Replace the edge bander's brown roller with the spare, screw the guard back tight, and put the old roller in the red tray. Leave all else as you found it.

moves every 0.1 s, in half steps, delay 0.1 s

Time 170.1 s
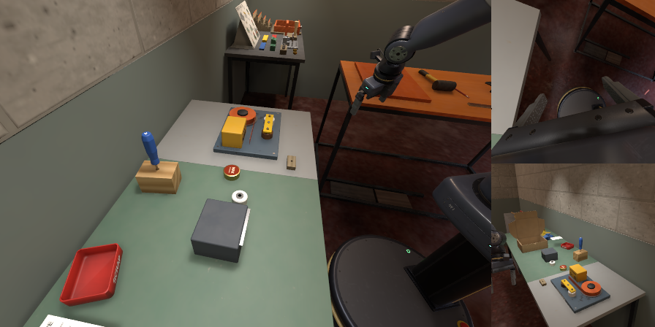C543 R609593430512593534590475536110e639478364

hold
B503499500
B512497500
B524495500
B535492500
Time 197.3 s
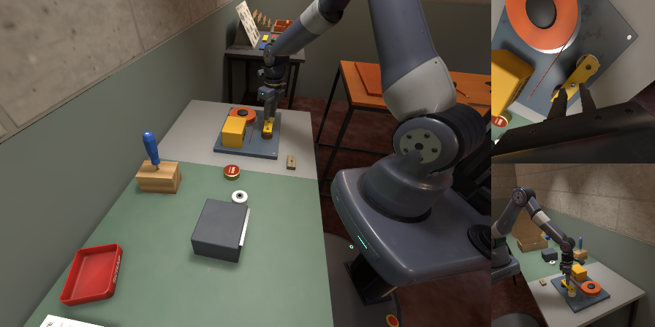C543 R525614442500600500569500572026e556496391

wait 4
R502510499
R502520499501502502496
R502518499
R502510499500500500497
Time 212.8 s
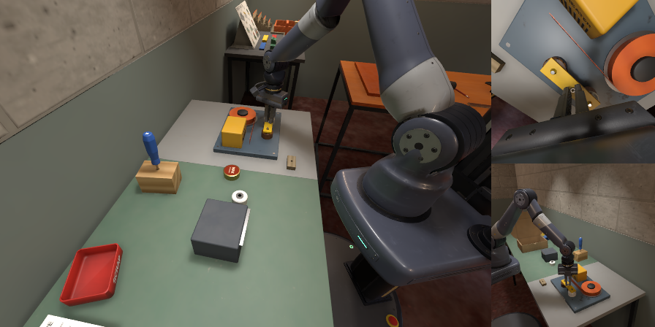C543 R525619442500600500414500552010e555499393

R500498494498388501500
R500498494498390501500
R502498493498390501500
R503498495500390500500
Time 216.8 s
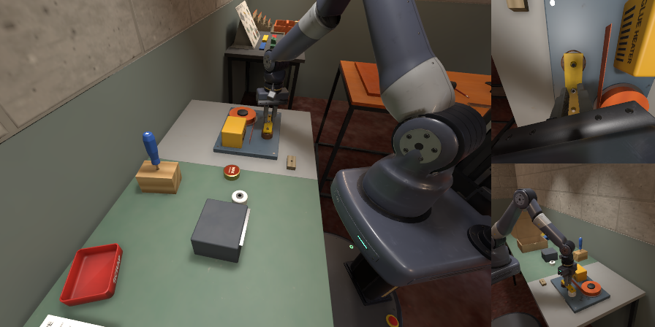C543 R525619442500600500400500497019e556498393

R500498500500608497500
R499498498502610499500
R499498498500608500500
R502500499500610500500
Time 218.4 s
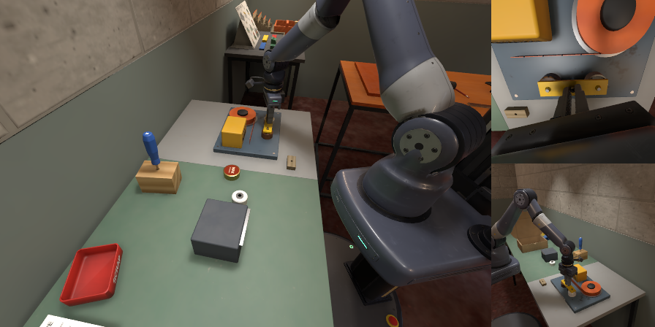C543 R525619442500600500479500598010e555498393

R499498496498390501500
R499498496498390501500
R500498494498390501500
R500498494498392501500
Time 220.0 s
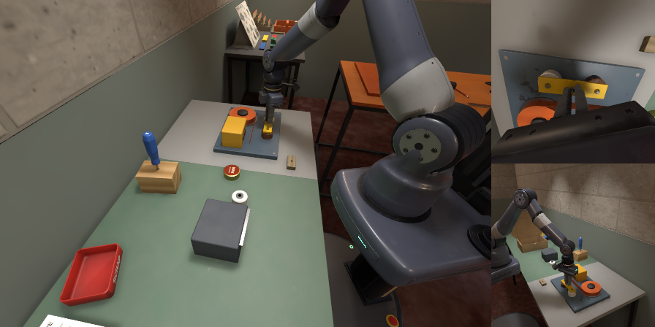C543 R525618442500600500537500407010e555498393

R503498497500390500500
R503498497500390500500
R502498499500392500500
R502500499500392500500
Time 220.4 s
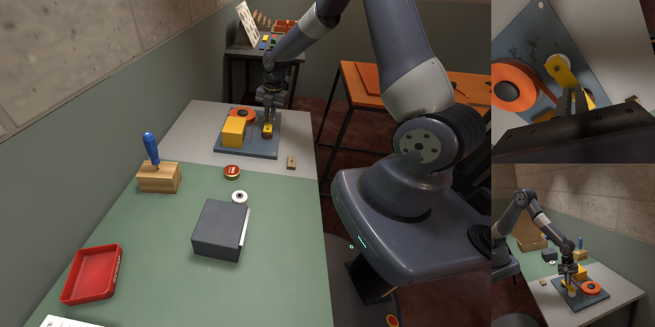C543 R525618442500600500594500465010e555498393

R502500499500398500500
R502498499500436500500
R500498500500478500500
hold
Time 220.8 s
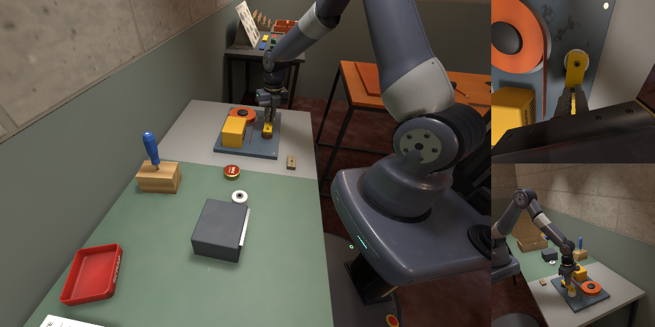C543 R525618442500600500595499531010e555498393

hold
R502498499
R502494499
R502490499
R502490499
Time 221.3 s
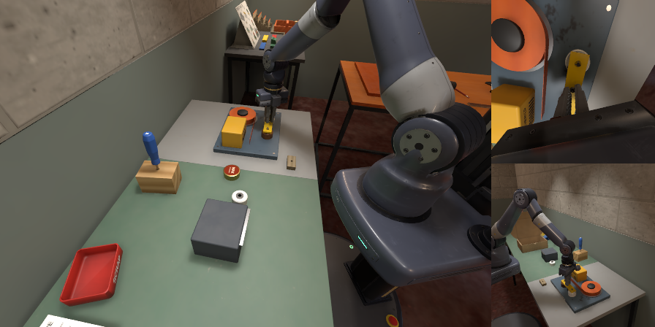C543 R525618442500600500595499533010e555498393

R502490499
hold
R499496498
hold
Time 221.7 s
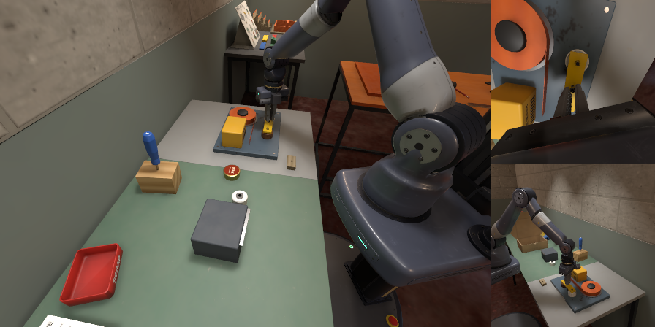C543 R525616442500600500595499532010e556497392

hold
R512468468500518500500
R525440434500538500500
R534448407500552500500
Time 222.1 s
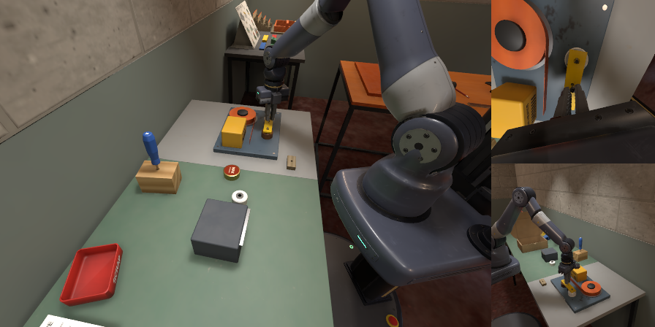C543 R526614439501600500596499527010e557494390

R540474391500564500500
R542496387500570500500
R542508387499572498500
R539532395499572498500
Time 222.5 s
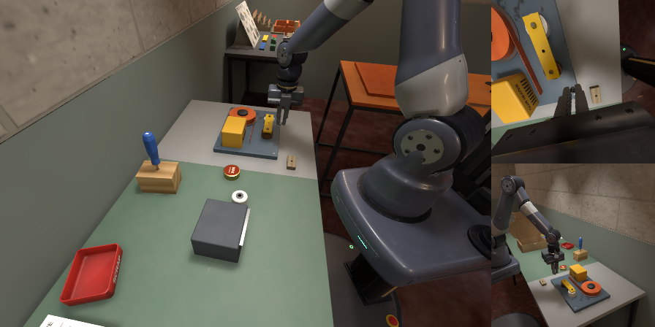C543 R534607417500600501598500482010e564482375

R535554406499570498500
R526562432499556498500
R517556459500542500500
R510542475500528500500
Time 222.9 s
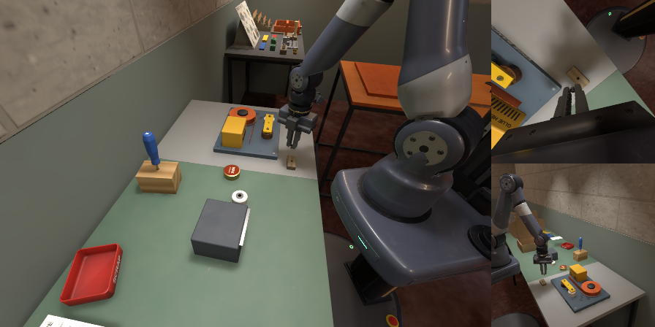C543 R541617397500600500578500437010e562481372

R505528485500518500500
R503514492
R502506496500504500500
hold
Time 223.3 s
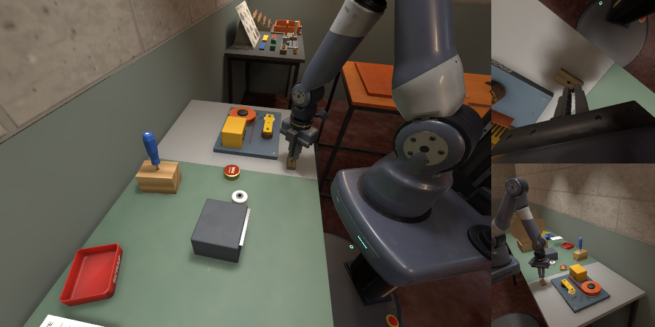C543 R543624393500600500567500426010e558485375

hold
R500500500
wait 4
R501500502
hold
hold
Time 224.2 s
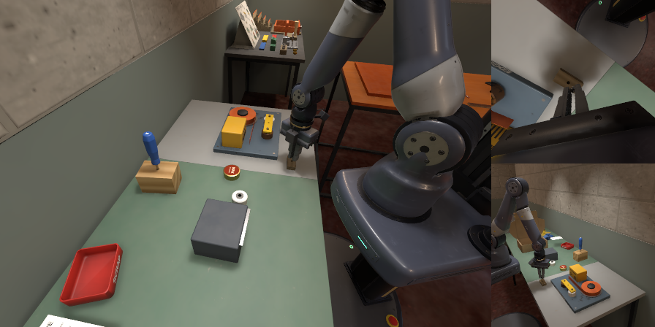C543 R543625393500600500567500425010e557485376

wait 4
R500500503
R500504506
R501506507
R501506507
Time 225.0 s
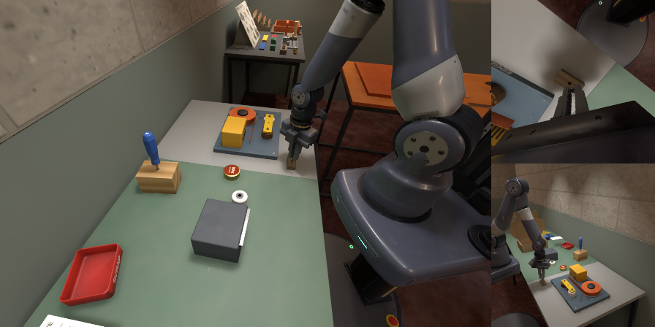C543 R543625394500600500567500425010e557486376

R501506507
R501508507
R501508504
R501508502
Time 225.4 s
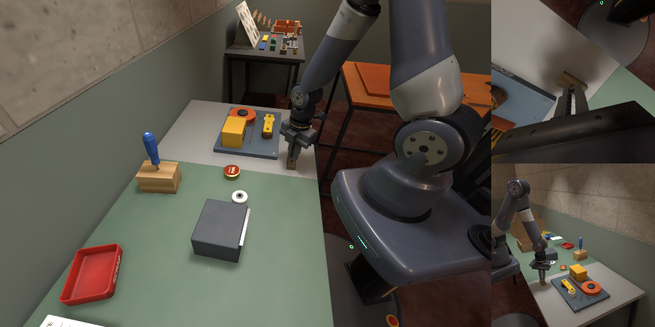C543 R543627396500600500567500425010e557487378

R500508500
R500508500
R500508500
R502508499
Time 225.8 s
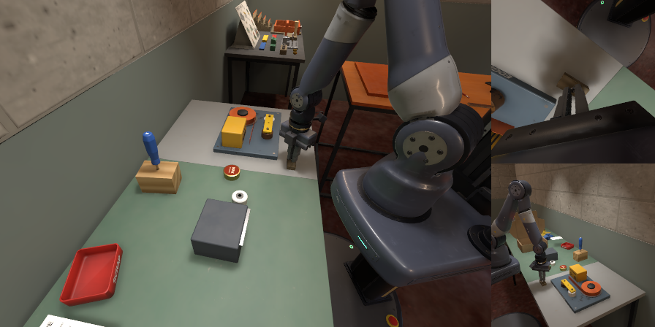C543 R543629396500600500567500425010e555488380

hold
hold
R500498500500500500514
hold
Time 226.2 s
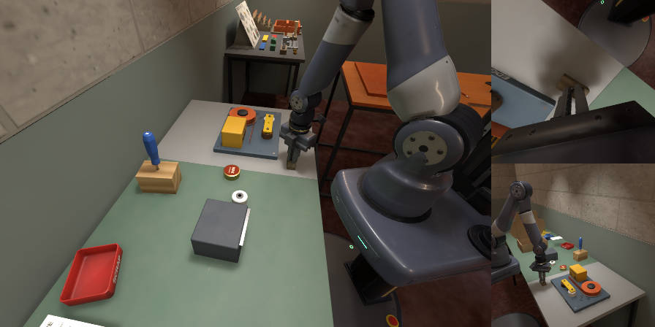C543 R543630396500600500567500425010e555489381

hold
hold
R500498500500500500503
R497466508505494496500
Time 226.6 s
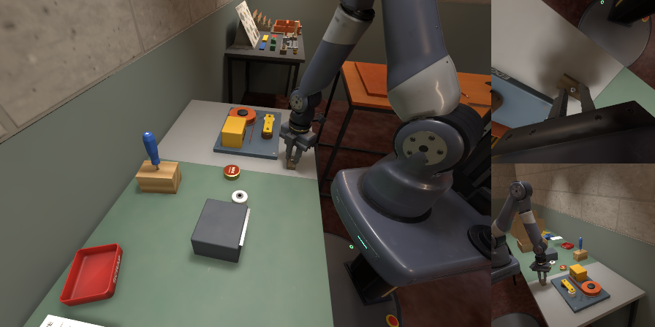C543 R543630396500600500567500425027e555489381

R494426521509486489506
R487420540518478481500
R480434562529470475506
R473456576535466473500
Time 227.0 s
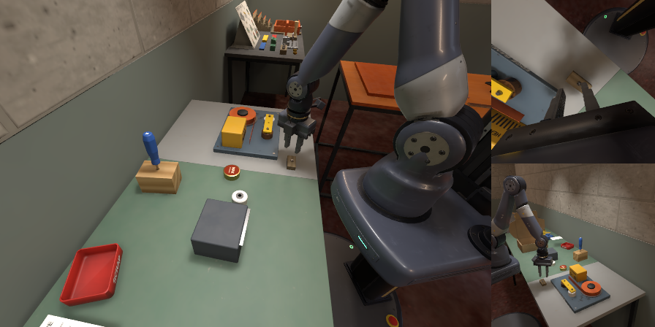C543 R541617401508599508573500432033e559482371

R475476575536466474506
R472488577537466479500
R469492580538466483505
R467496579539466484500
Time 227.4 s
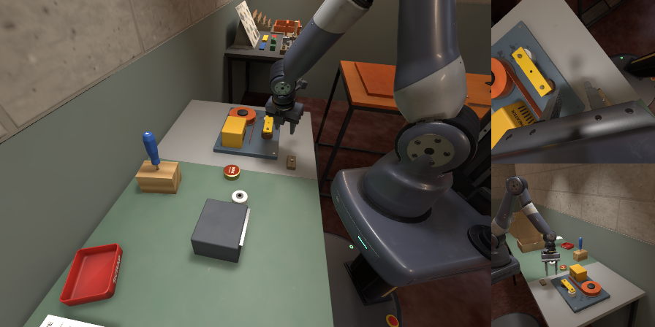C543 R535610418520590538588500453045e554484369

R466496577538466486504
R468496567532472491500
R472496556526478493500
R480498538519486497500
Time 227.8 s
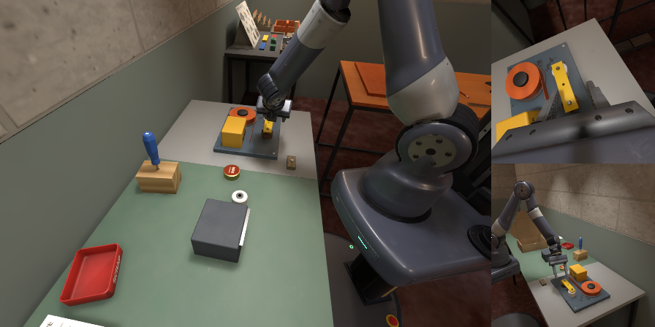C543 R528609434517574565597500475054e547490373

R490500525511490498500
R496500514507494499500
R500498506
hold
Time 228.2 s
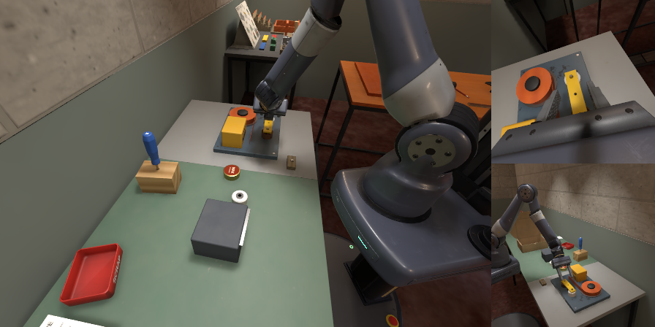C543 R525609441512567573599500483054e544493376

hold
hold
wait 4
R499520508500498500500
R499538514500498500493
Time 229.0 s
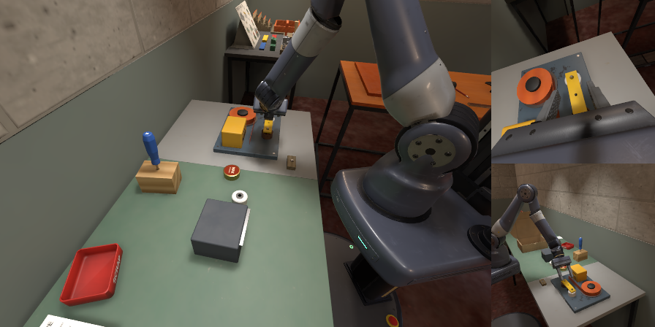C543 R525609441512567573599500484054e544493376

R501542510
R500534503
R500524500
R502512499
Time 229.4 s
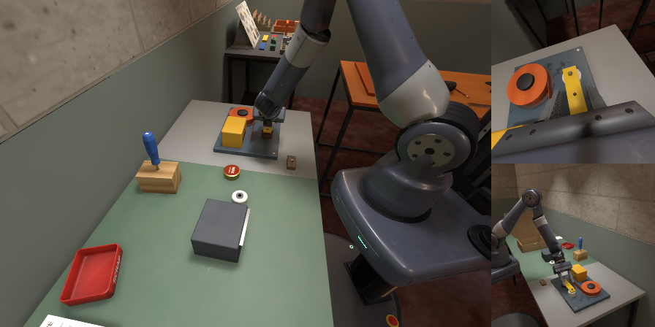C543 R525618443512567573599500484047e540499381

R502504499
hold
hold
R500498500500500500477
hold
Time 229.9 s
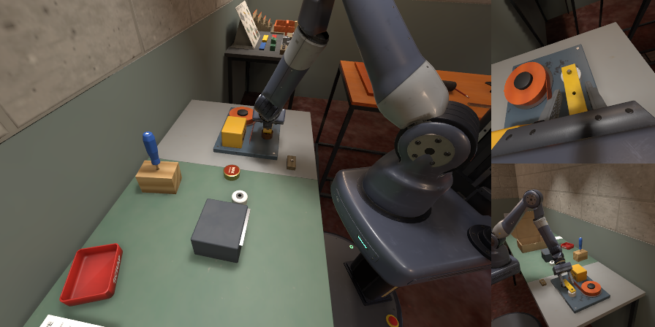C543 R525619443512567573599500484047e539501382

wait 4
R502500499500500500492
hold
hold
hold
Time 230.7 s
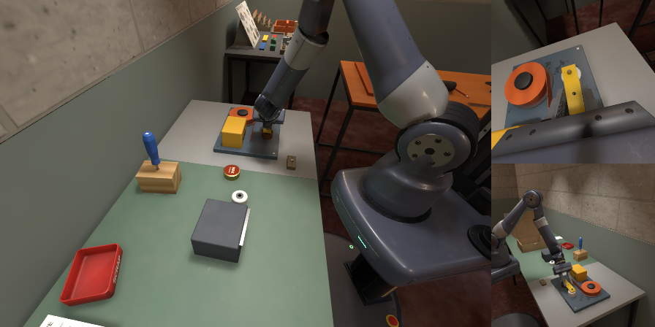C543 R525619443512567573599500484032e539500382

hold
R502488499
R506474498
R524454495
R553446491
R582468487
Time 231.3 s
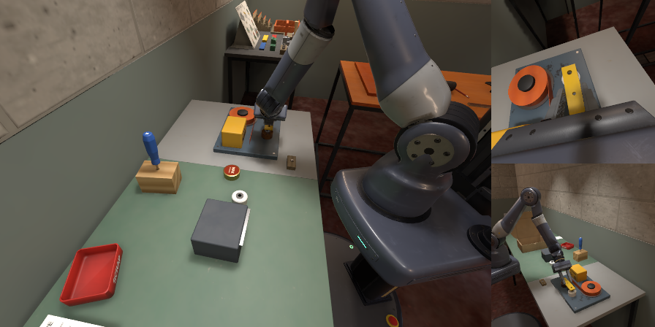C543 R527613443512567573599500484032e543496379

R598504484
R583548486
R557578490502502499500
R533590492
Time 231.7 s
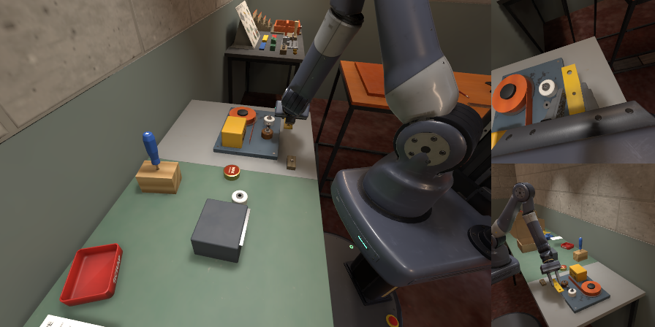C543 R545614440511567573599500484032e551493382

R513578497
R504552499
R502526499
R500510497
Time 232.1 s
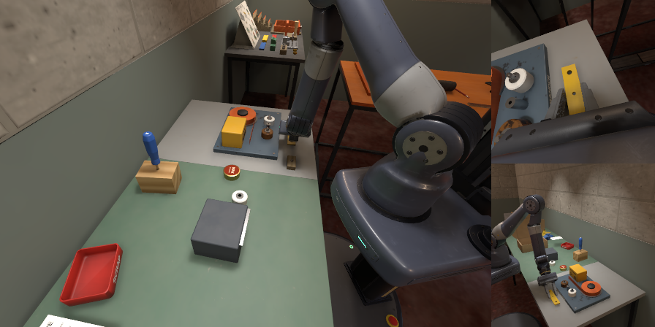C543 R549630439512567574599500484032e544507394

R499504498500500500516
hold
hold
R500500500
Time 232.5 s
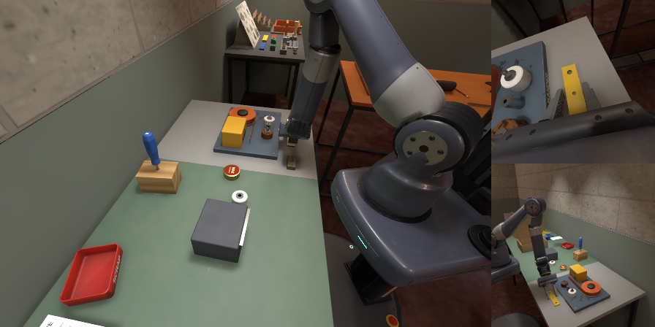C543 R549632439513567574599500483041e543509394

hold
hold
R496456498500496500500
R487414498498490501506
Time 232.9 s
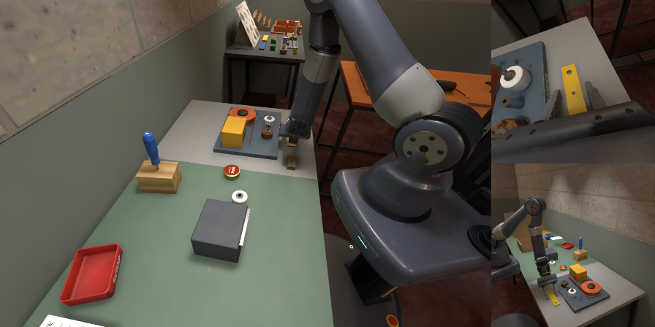C543 R549631439512567573599500484048e543509394

R474400491498476501500
R457414484500462500509
R432440474500456500500
R415470466500456500500
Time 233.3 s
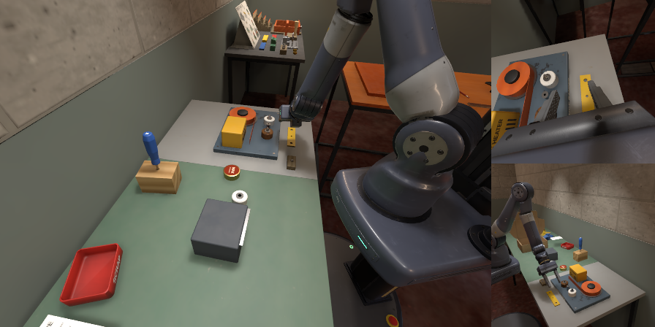C543 R542611437496567574600500505058e553491382

R417496469500460500500
R435514474500470500504
R456522483500480500500
R474520488500486503500
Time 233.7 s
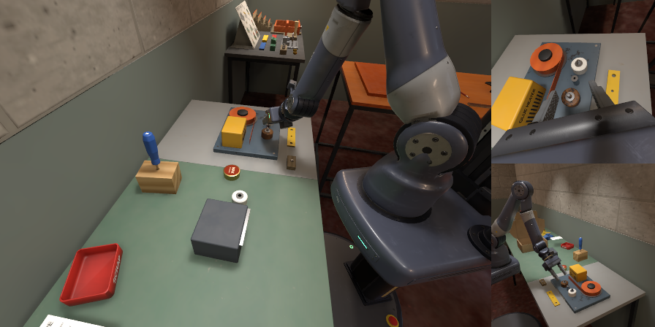C543 R526611430477567571595499531062e551489377

R488512495500492503500
R495504497500496500500
hold
hold
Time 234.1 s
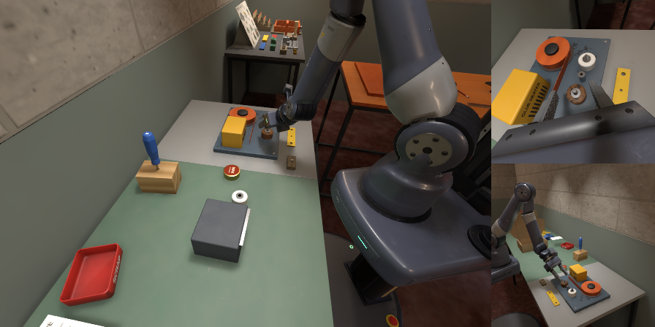C543 R523613429473567569593500536062e549491378

hold
R497522508
R492542518
R493550514
R498546504
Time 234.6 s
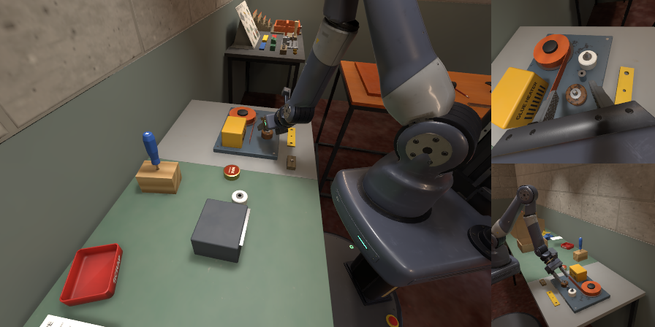C543 R522618431473567569593500536062e546496382

R502532499
R502518499
hold
hold
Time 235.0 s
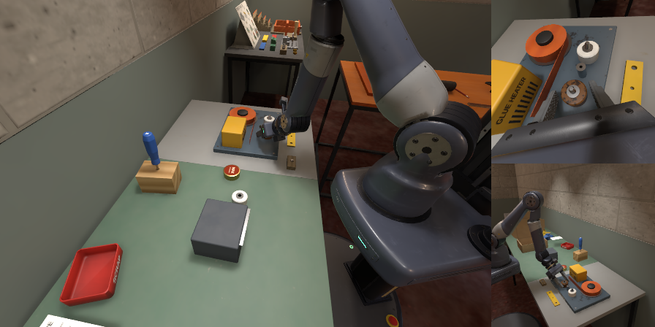C543 R521626432473567569593500536062e541503386

hold
R500500500500500500478
hold
hold
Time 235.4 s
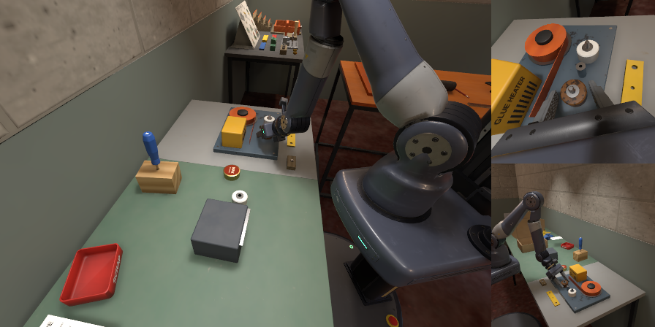C543 R521626432473567569593500536056e541503387

R502498499
hold
hold
R499498498500500500493
R499498498500500500504
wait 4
R499480498
R499460498
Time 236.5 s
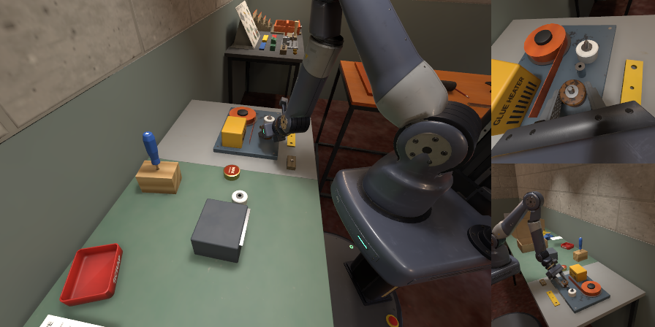C543 R522626432474567569593500536046e541503387

R499436498
R495422494
R478424471501492502500
R458438446501486502500
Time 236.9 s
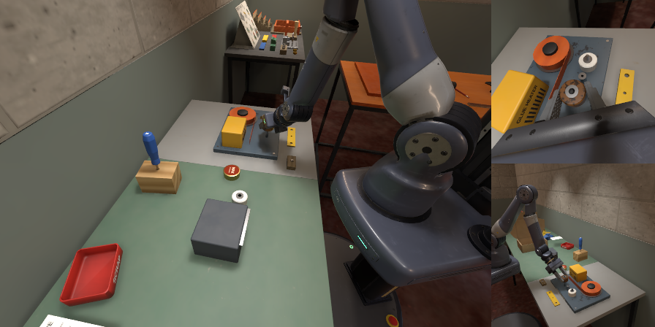C543 R521614431474567569593500536046e548492379

R444460427500482500500
R432476413500480500500
R427484404500480500500
R429490406500482500500
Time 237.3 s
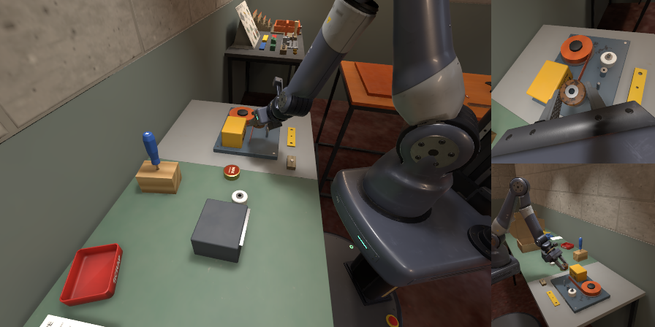C543 R509604416465567566588500548046e549484365

R429492406500480500500
R429494406498476501500
R427496404498474501500
R426496403500472500500
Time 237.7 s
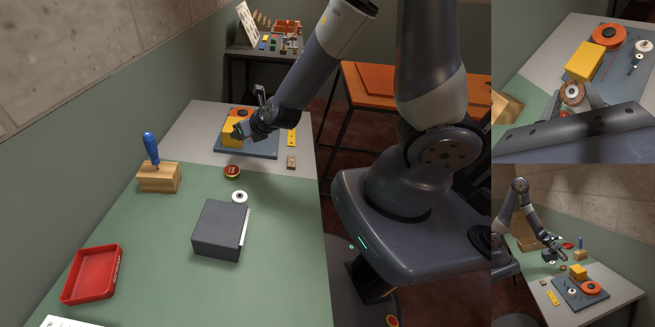C543 R494602395455567559580500560046e545483352

R426498403500470500500
R429498406498472501500
R427498404498474501500
R426498403500474500500
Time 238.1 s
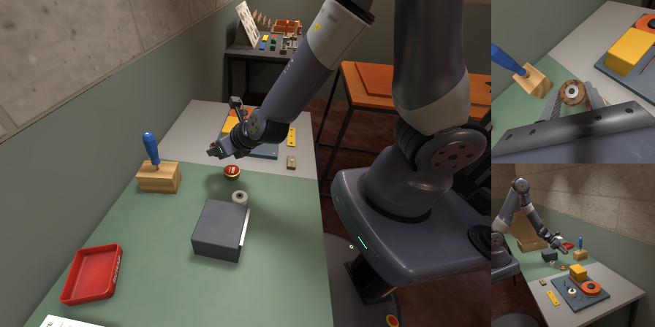C543 R477602374444567549565500576046e541485342

R427500404500474500500
R430502404498474501500
R428502401498472501500
R429502403500470500500
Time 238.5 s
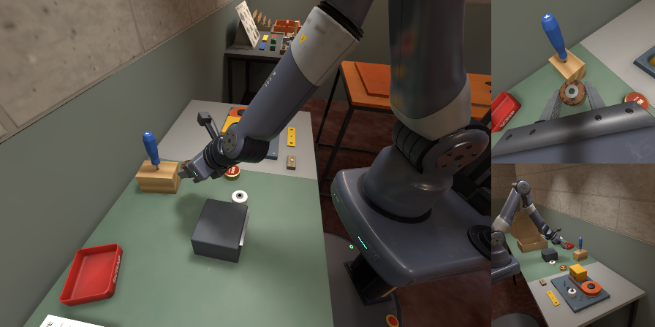C543 R461602352435567537549500587046e536488333

R429506403500470500500
R432510406498474501500
R432512406498478501500
R432516406500482500500
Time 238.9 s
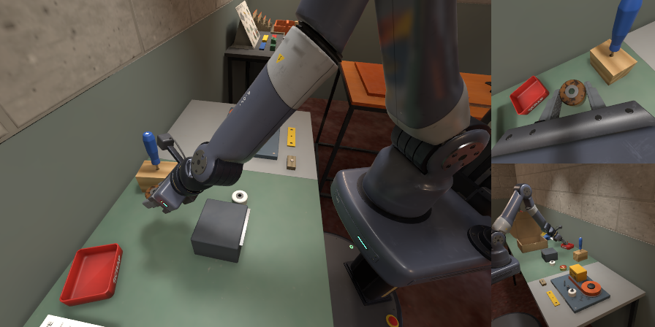C543 R445604330429567523530500595046e530494325

R433524407500482500500
R437532412498480501500
R446530425498480501500
R457524445498484501500
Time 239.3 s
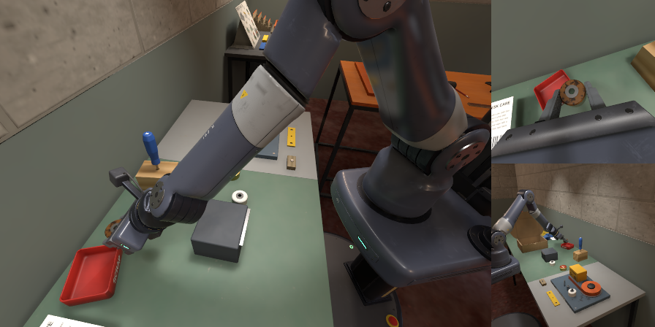C543 R430610309427567512516500599046e523504317

R471514464498490501500
R483508478500494500500
R491504489500496500500
R497502497
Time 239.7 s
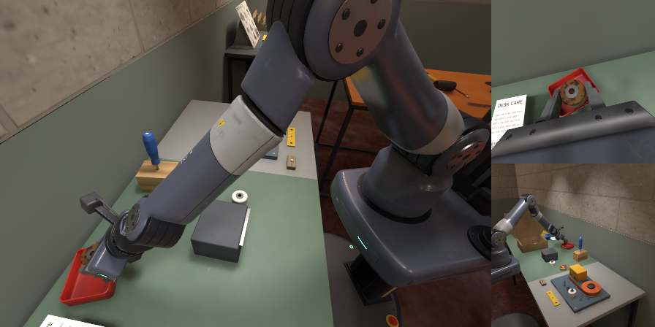C543 R423614300426567506507500600046e519511313

hold
R501498502
hold
hold
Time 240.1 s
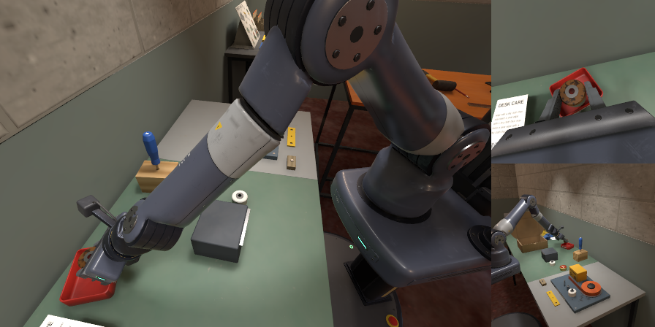C543 R423614299426567505507500600046e518511313

hold
hold
R503496503
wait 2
R503498503
hold
